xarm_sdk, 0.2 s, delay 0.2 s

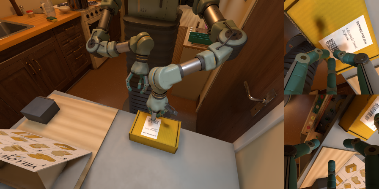R 422 32 148, 41 -1 -91, 91 1 41, 57, tips 0 -37 146, 31 18 147, -32 18 147. L 535 163 110, 0 0 -100, 100 -2 0, 9, tips 0 12 145, 12 -7 145, -11 -6 145. Base. Camera 919 205 649, -67 -19 -72, -31 95 3
right.set_servo_cartesian([421.8, 32.5, 147.8, 156.0, 0.6, 90.6])
right.set_gripper_position(341)
right.move_thumb(0.0, -36.8, 146.4)
right.move_index(31.2, 17.9, 146.6)
right.move_middle(-31.8, 18.4, 146.8)
left.set_servo_cartesian([534.9, 163.3, 109.8, 179.9, 0.3, 88.9])
left.set_gripper_position(56)
left.move_thumb(0.0, 12.4, 145.5)
left.move_index(11.6, -6.8, 145.3)
left.move_middle(-10.6, -6.2, 145.0)
base.move(0.0, 0.0, 0.0)

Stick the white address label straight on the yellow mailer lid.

right.set_servo_cartesian([421.5, 32.3, 147.6, 156.0, 0.6, 90.5])
right.set_gripper_position(338)
right.move_thumb(0.0, -37.1, 146.4)
right.move_index(31.5, 18.7, 146.6)
right.move_middle(-31.6, 18.8, 146.9)
left.set_servo_cartesian([532.4, 162.2, 89.4, 180.0, 0.3, 90.4])
left.set_gripper_position(86)
left.move_thumb(0.0, 15.1, 146.4)
left.move_index(13.0, -7.9, 146.8)
left.move_middle(-13.7, -7.3, 147.0)
base.move(0.2, -0.1, 0.0)
